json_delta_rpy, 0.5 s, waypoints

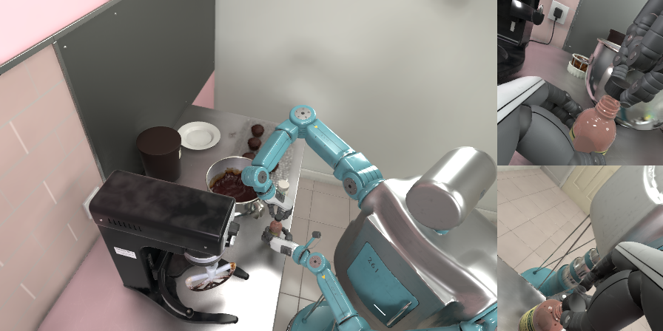R 236 -369 135, 0 0 -100, -76 65 0, 11, tips 15 29 124, 15 66 125, 6 45 63. L 240 -361 56, -33 -84 -42, -93 37 -1, 40, tips 16 -19 124, 22 -74 125, 4 -74 125. Camera 715 150 1076, -37 -60 -71, -89 46 8

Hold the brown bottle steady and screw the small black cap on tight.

{"right": {"position": {"x": 0.0, "y": -0.5, "z": -12.2}, "grip": 0.00, "thumb": {"thumb_x": 0.3, "thumb_y": 7.3, "thumb_z": -1.9}, "index": {"index_x": 0.9, "index_y": -7.2, "index_z": -1.9}, "middle": {"middle_x": 0.0, "middle_y": -0.2, "middle_z": 0.6}}, "left": {"position": {"x": 0.3, "y": 0.1, "z": -1.8}, "rotation": {"roll": 0.2, "pitch": 0.0, "yaw": 0.0}, "grip": 0.27, "thumb": {"thumb_x": 1.7, "thumb_y": -32.7, "thumb_z": -10.2}, "index": {"index_x": -1.4, "index_y": 22.5, "index_z": -6.1}, "middle": {"middle_x": 0.0, "middle_y": 12.0, "middle_z": -3.2}}}
